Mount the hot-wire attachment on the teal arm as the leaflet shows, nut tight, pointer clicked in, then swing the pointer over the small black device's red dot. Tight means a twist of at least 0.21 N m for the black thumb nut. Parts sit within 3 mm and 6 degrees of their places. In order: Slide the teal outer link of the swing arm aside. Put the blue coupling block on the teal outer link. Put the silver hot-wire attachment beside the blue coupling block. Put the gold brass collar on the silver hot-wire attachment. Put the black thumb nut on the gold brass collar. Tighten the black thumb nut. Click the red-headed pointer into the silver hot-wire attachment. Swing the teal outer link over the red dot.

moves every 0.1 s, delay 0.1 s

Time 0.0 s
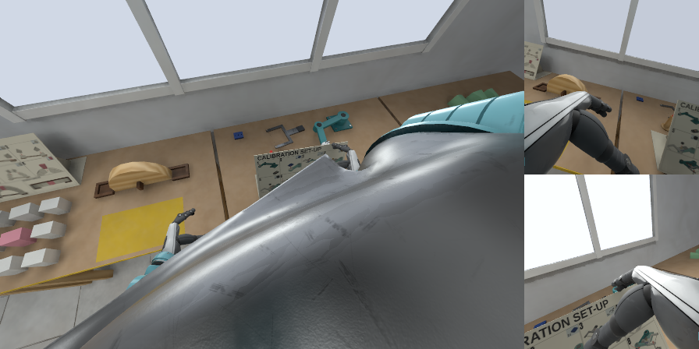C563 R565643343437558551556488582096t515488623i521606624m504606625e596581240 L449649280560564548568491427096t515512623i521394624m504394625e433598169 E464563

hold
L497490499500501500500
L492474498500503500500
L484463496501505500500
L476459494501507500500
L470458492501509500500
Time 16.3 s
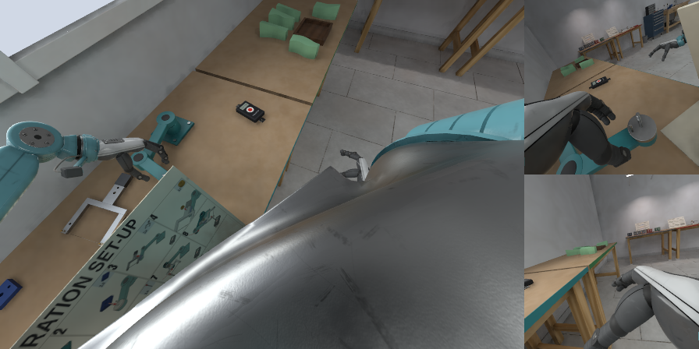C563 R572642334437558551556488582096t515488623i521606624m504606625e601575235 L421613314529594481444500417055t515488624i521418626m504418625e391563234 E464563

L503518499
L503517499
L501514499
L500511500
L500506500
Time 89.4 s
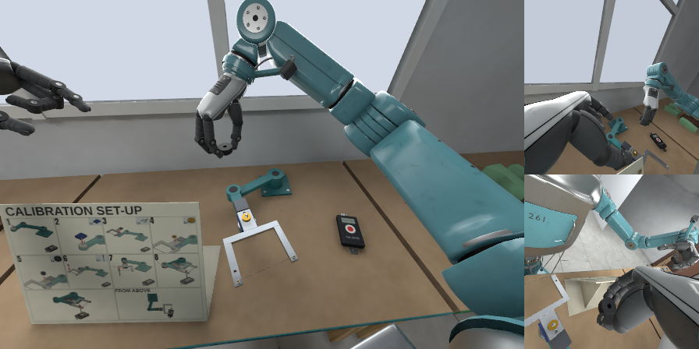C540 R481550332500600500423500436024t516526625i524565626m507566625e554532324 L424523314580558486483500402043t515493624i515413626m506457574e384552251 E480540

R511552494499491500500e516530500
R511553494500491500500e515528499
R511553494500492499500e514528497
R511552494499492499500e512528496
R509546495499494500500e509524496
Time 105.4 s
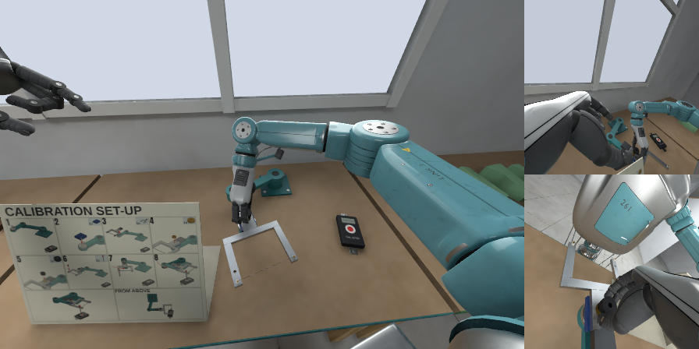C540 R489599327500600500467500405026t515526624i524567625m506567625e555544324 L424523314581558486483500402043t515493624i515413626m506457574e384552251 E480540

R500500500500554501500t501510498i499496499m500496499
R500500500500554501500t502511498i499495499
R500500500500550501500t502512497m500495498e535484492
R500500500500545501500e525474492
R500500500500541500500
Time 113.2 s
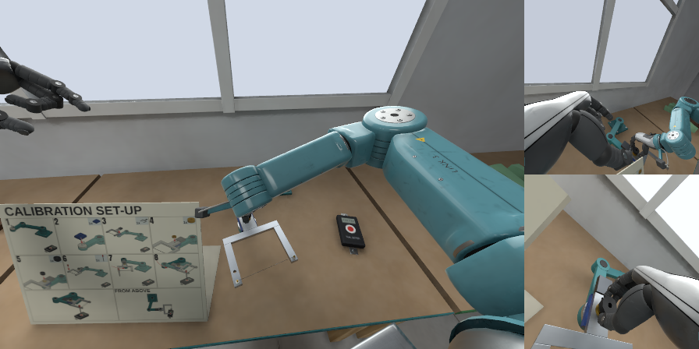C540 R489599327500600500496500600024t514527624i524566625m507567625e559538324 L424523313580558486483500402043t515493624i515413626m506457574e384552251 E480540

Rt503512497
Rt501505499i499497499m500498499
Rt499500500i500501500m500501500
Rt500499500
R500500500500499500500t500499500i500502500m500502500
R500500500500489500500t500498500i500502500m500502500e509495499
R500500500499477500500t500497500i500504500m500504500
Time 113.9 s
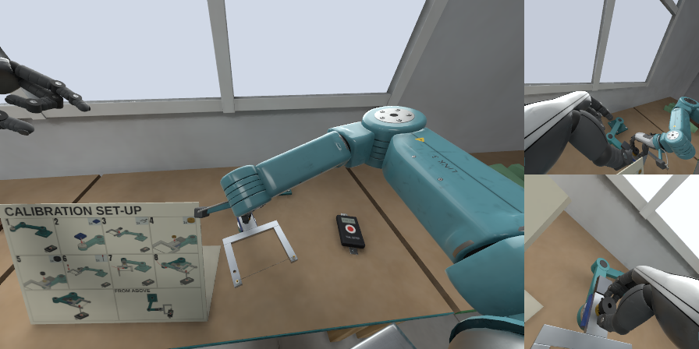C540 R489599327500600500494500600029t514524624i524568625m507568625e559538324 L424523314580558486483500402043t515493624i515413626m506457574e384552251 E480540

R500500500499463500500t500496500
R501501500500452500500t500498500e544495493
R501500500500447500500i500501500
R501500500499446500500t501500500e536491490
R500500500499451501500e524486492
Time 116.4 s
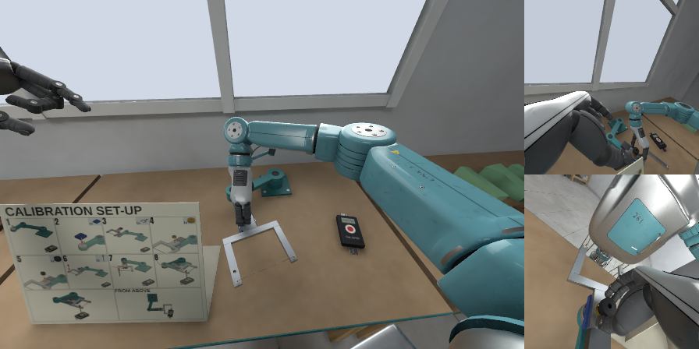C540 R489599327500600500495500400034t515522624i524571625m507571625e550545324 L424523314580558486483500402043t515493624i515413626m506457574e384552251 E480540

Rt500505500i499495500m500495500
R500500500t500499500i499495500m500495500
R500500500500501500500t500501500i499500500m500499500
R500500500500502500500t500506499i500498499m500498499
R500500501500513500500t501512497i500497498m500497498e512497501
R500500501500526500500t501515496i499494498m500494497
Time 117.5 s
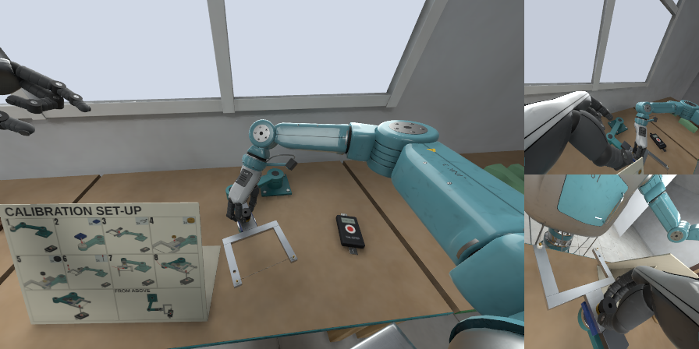C540 R489599328501600500429501430024t515527624i524566625m506566625e569543323 L424523314581558486483500402043t515493624i515413626m506457574e384552251 E480540

R500500501500546501500e525476493
R500500501500542500500
R501500500500539500500
R501500500500536500500e507493497
R501500500499537501500
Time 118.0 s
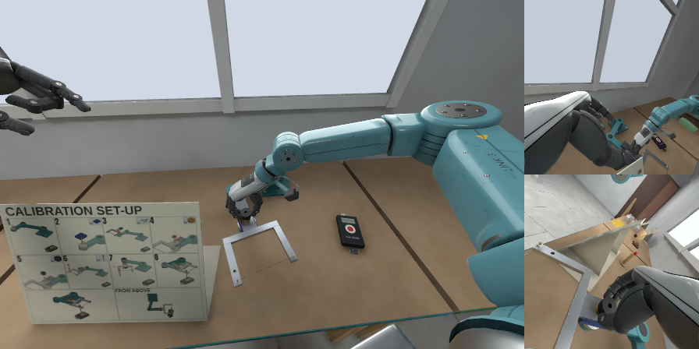C540 R489599327501600501400501504024t515527624i524566625m506566625e582533320 L424523314581558486483500402043t515493624i515413626m506457574e384552251 E480540

R500500500500540500500
R500500500500543500500
R500500501500548500500
R500500501500553500500
R500500501501556500500e453505510
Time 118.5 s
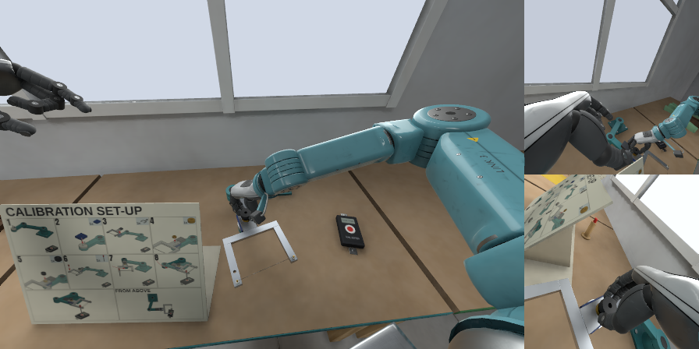C540 R489599327500600499429501570024t514527624i524566625m506567625e578536321 L424523314580558486483500402043t515493624i515413626m506457574e384552251 E480540

R500500501501555500500
R500500500500540499500
R500500500500519499500t503513497
hold
hold
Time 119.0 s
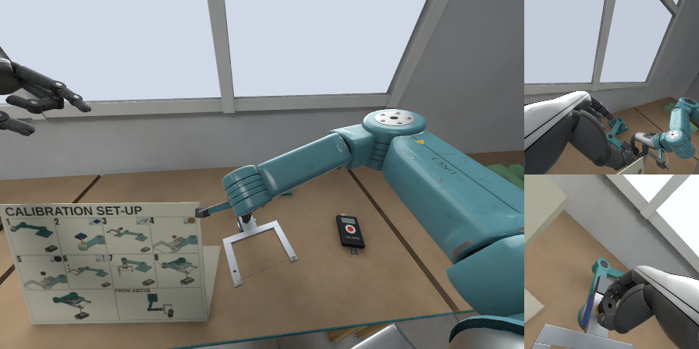C540 R489599327500600500496500600024t515527624i524566625m506566625e560539324 L424523314580558486483500402043t515493624i515413626m506457574e384552251 E480540

hold
Rt501508498i499496499m500496499
R500499500500499500500t500502500i500499500m500499500
Rt500499500i500501500m500501500
R500500500500497500500t500499500i500501500m500502500
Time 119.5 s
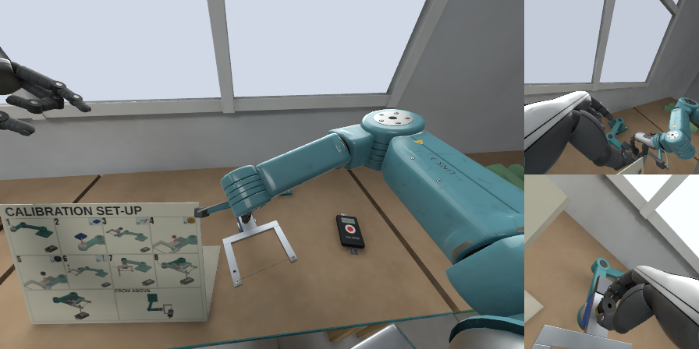C540 R489599327500600500496500600026t515525625i524566626m506567625e559539324 L424523314580558486483500402043t515493624i515413626m506457574e384552251 E480540

R500500500500486500500t500498500i500502500m500502500
R500500500500473500500t500498500i500503500m500503500e525494498
R501500500500459500500t500496500i500505500m500504500
R501500500499450500500t500497500
R501500500499447500500e543494490
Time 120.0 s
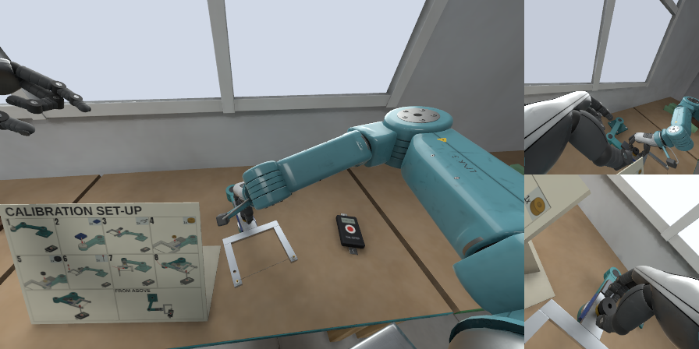C540 R489599327501600500444501583035t515522625i524572626m506572625e574537322 L424523314581558486483500402043t515493624i515413626m506457574e384552251 E480540

R501501500500447500500e531487491
R500500500500453501500
R500499501499460501500i499500500
R500499501499464501500
R500500501500464501500
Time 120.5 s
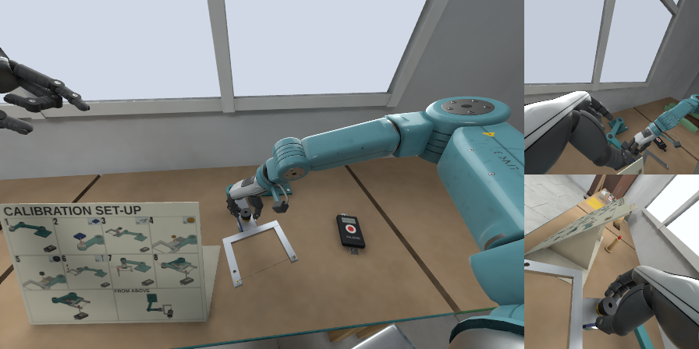C540 R490599327501600500403501523036t515521625i524572626m506572625e583532319 L424522313580558486483500402043t515493624i515413626m506457574e384552251 E480540

R499500501500464500500
R499500500500463500500t500501500e490522504
R500500500500456500500
R500501499500449500500
R499500499500445500500
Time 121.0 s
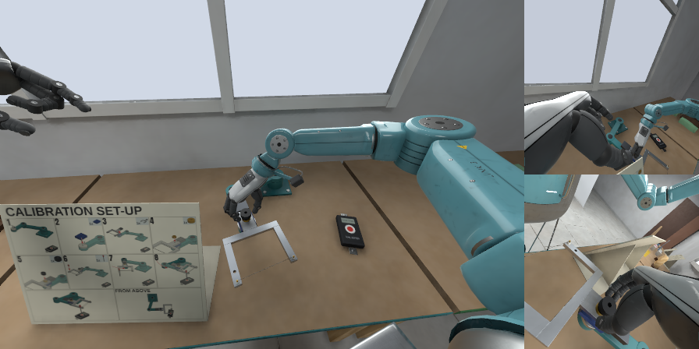C540 R489599328500600500411501454036t515521625i523572626m506572625e578541321 L424523314580558486483500402043t515493624i515413626m506457574e384552251 E480540

R499500500500444500500e450506507
R500500500500444500500
R500500500500446499500
R500500500501463499500
R500500500501484499500
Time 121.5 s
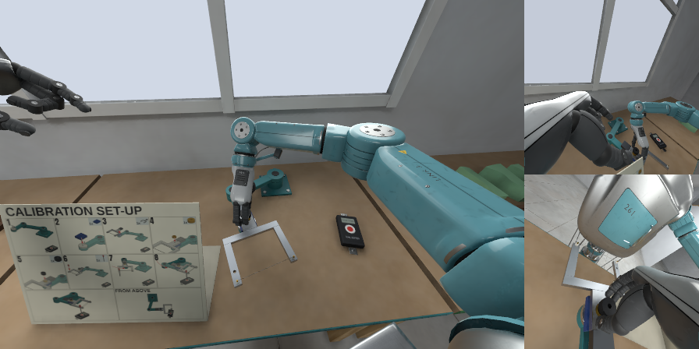C540 R489599327499600499488499401036t515522625i523572626m506572625e554545324 L424523314580558486483500402043t515493624i515413626m506457574e384552251 E480540

R501500500501496499500
hold
hold
R500500501
Rt500502500i500497500m500498500
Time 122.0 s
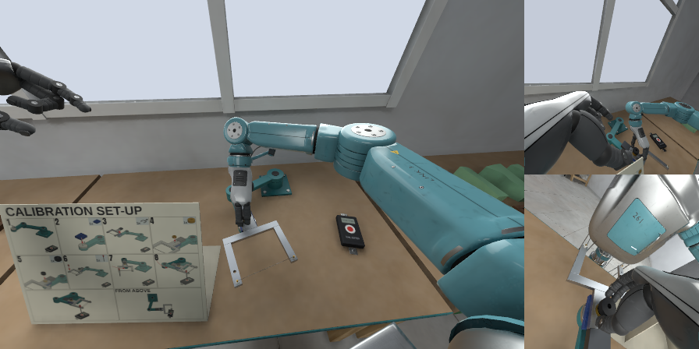C540 R489599327500600500495500400036t515522625i523572626m506572625e550545324 L424523314580558486483500402043t515493624i515413626m506457574e384552251 E480540

Rt500506500i500494500m500495500
Rm500495500
R500500500500501500500t500505500i500494500m500495500
Rt500500499i500499500m500495500
R500500500500501500500t500503499i500498499m500499499
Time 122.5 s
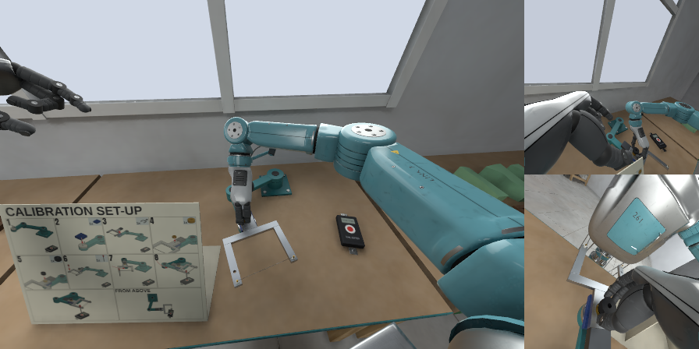C540 R489599328500600500494500400027t515525625i524567626m506567626e550545324 L424523314580558486483500402043t515493624i515413626m506457574e384552251 E480540

R500501500500502500500t500508498i500496498m500497498
R500501500500511500500t501514497i499493498m500496498e511497501
R500500500500524500500t501515496i499493498m500494498
R500500500500538500500
R500500500500549500500t502514497e549497498
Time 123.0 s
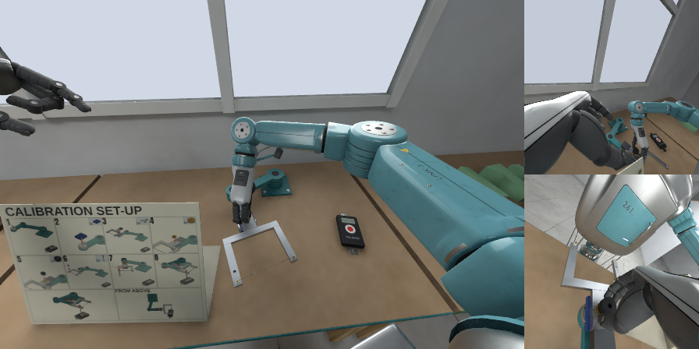C540 R489599328500600500463500407025t514527624i524566625m507567625e559545324 L424523314581558486483500402043t515493624i515413626m506457574e384552251 E480540

R500500500500554500500i499493499
R500500500500555501500
R500500500500550501500e538486492
R500500500500545501500e526477493
R500500501500542500500
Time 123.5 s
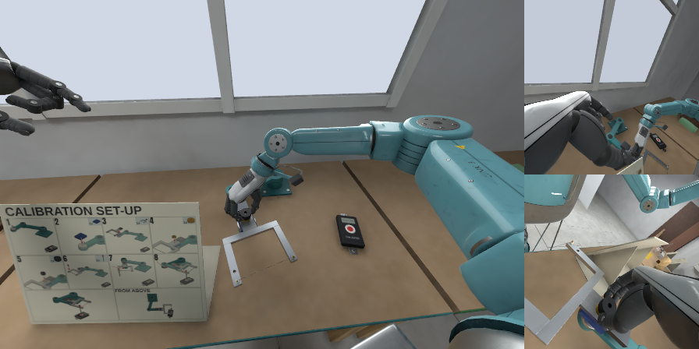C540 R489599328501600501406501466025t515527624i524567626m507567625e577541322 L424523314581558486483500402043t515493624i515413626m506457574e384552251 E480540

R500500500499539500500
R500500500499536501500
R500500500500536501500e502501499
R500500500500539500500t503514497i499492498
R500500500500543500500
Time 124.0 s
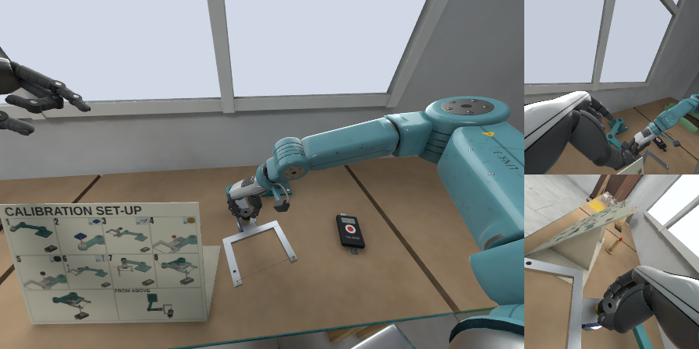C540 R489599327500600500406500533025t514527624i524567626m507567625e583532319 L424523314580558486483500402043t515493624i515413626m506457574e384552251 E480540

R500500501500547500500
R500500500500552500500
R500500500500555500500e454504509
R499500501501556500500
R500500500501544499500
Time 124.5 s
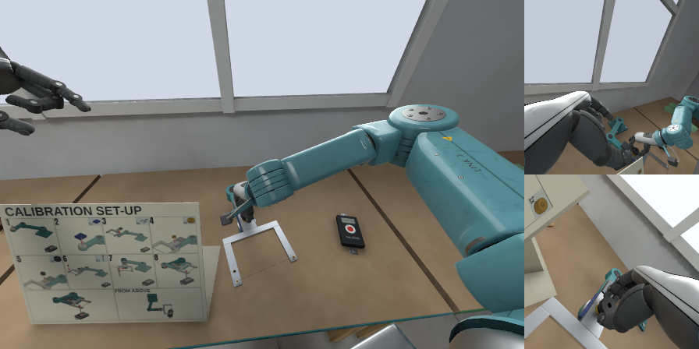C540 R489599327499600499467501594025t515527625i525566626m507567625e570537323 L424523314580558486483500402043t515493624i515413626m506457574e384552251 E480540

R500499500501523499500
R500500500500507499500
hold
hold
Rt502511497i499494498m500496498
Rt501504499i499498499m500499499
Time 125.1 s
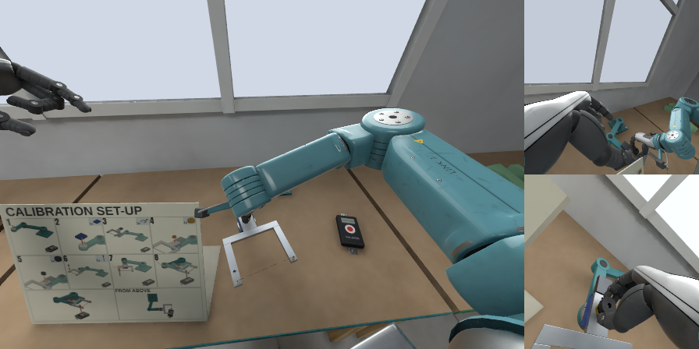C540 R489599327500600500496500600025t515527625i525566626m507566625e559539324 L424523314580558486483500402043t515493624i515413626m506457574e384552251 E480540

R500500501500499500500t500499500i500501500m500501500
R500499501500497500500t500499500i500501500m500501500
R500499500500486500500t500498500i500502500m500502500
R500500500500473500500t500498500i500503500m500503500e525494498
R501501500500459500500t500495500i500506500m500505500
R501500500500450500500t500497500i500504500m500503500
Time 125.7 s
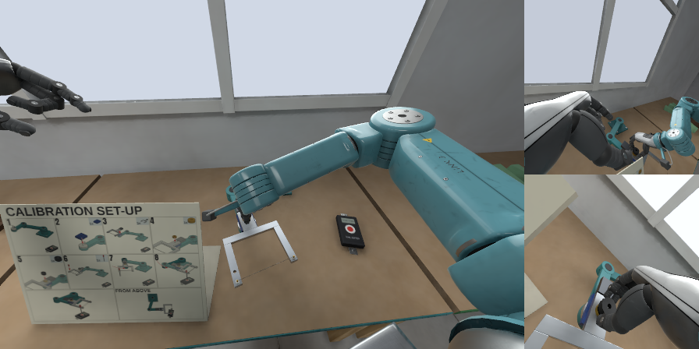C540 R489599328500600500476500597030t515524625i524569626m507569625e565538324 L424523314581558486483500402043t515493624i515413626m506457574e384552251 E480540

R501500500500447500500e542493490
R500500500499447500500e531486491
R500500500499453501500
R500499501499460501500i499499500
R500499501500464501500
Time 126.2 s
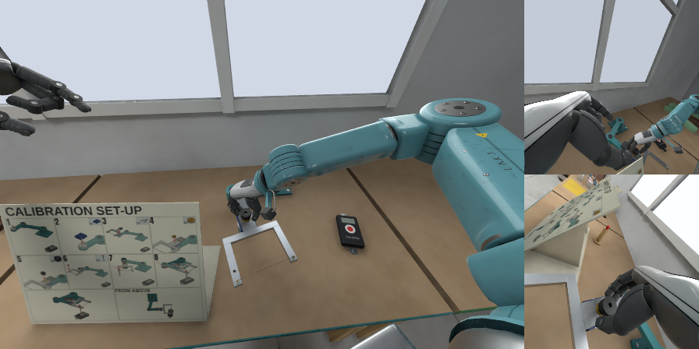C540 R489599327501600500409501542036t515521625i524573626m507572625e582533320 L424523314580558486483500402043t515493624i515413626m506457574e384552251 E480540

R500500501500465500500
R499500501500464500500t500501500e495516503
R499500500499463500500e492530504
R500500499499458500500e484535505
R500500499500451500500
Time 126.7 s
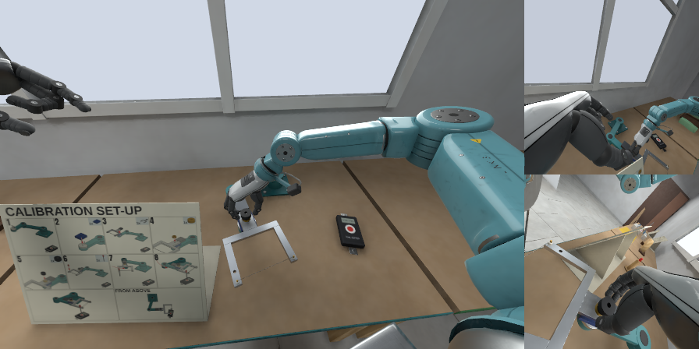C540 R489599328501600500402501479036t515521625i523572626m507572625e581539321 L424523314580558486483500402043t515493624i515413626m506457574e384552251 E480540

R499500500500446501500
R499500500500444500500
R500501500500444500500e446501505
R500500499501445499500e446493502
R500500500501460499500
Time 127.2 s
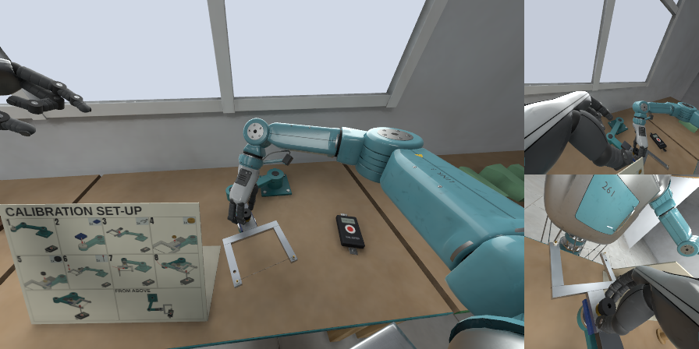C540 R489599328499600499460499408035t515522625i523572626m507572625e560547324 L424523314580558486483500402043t515493624i515413626m506457574e384552251 E480540

R500499500501482499500
R501500501501496499500
hold
hold
hold
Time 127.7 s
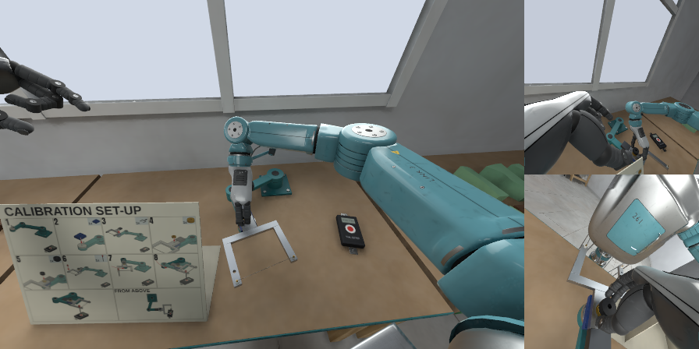C540 R489599327500600499495499400035t515522625i523572626m507572625e550545324 L424522313580558486483500402043t515493624i515413626m506457574e384552251 E480540

Rt500502500i500498500m500499500
Rt500506500i500495500m500495500
Ri500495500
R500500500500501500500t500506500i500494500m500495500
Rt500500499i500494499m500495500
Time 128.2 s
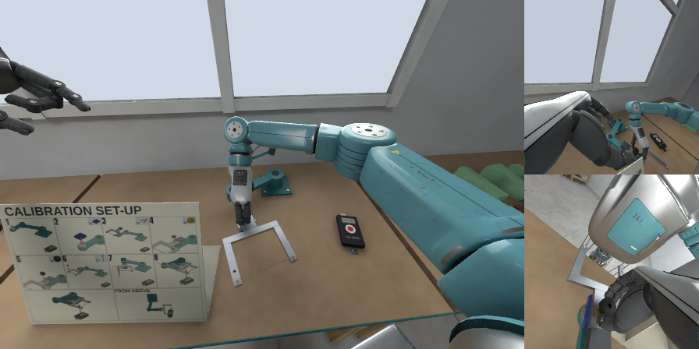C540 R489599327500600500494500400028t515525625i523568626m507568625e550545324 L424523313580558486483500402043t515493624i515413626m506457574e384552251 E480540

R500500500500503500500t500506498i500498499m500498499
R500500500500514500500t501512497i499496498m499497498e513498501
R500500500500527500500t501517496i499495498m499496498
R500500500500541500500t501515496m499495498
R500500500500550500500t501509498i500496499m500496499e550497497
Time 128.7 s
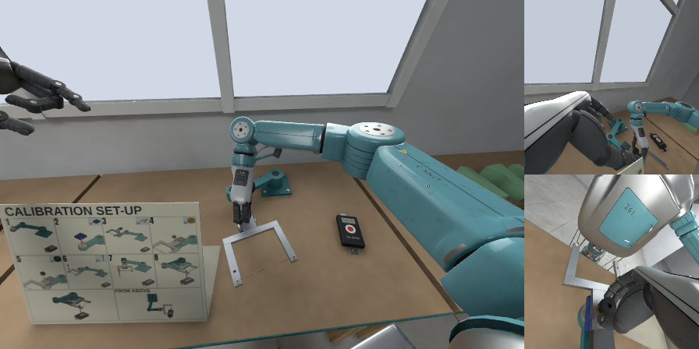C540 R489599327500600500474500403025t515527624i524567625m506568625e555545324 L424523314581558486483500402043t515493624i515413626m506457574e384552251 E480540

R500500500500554501500
R500500500500554501500t502510498i499495499m500495499
R500500500500550501500t502512497i499494499m500494498e537486492
R500500500500546500500t502513497
R500500501500543500500
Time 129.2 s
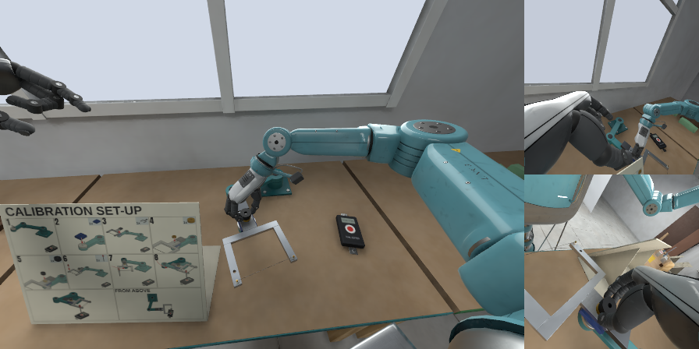C540 R489599328501600501407501462025t515527624i524567625m506568625e578541321 L424523314581558486483500402043t515493624i515413626m506457574e384552251 E480540

R500500500499540501500
R500500500499538501500
R500500500500539500500
R500500500500542500500
R500500501500545500500
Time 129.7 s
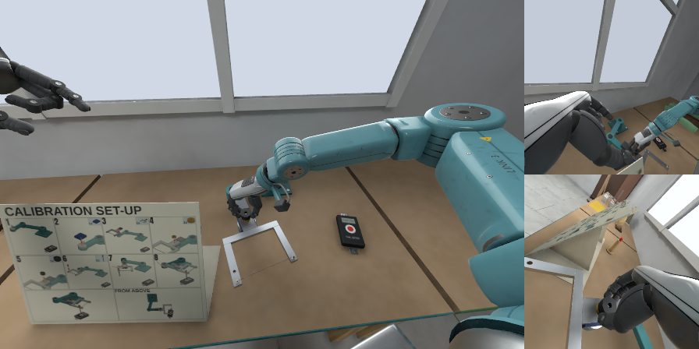C540 R489599327501600500406501533025t515528624i524567625m507568625e583535320 L424523314580558486483500402043t515493624i515413626m506457574e384552251 E480540

R499500501500550500500
R499500501500554500500
R500499501501556501500
R500499501501552500500e451505506
R500499501501534499500t506513497i498493498
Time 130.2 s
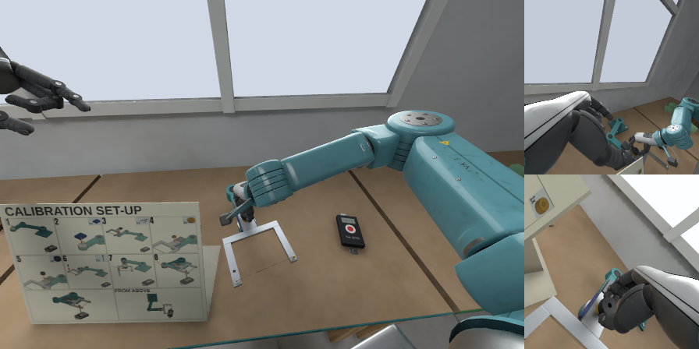C540 R489599327500600499467500594024t513528624i525566625m507567625e568540323 L424523314580558486483500402043t515493624i515413626m506457574e384552251 E480540

hold
R501500501500503500500t509513497
hold
hold
Rt504507499i499497499m500497499
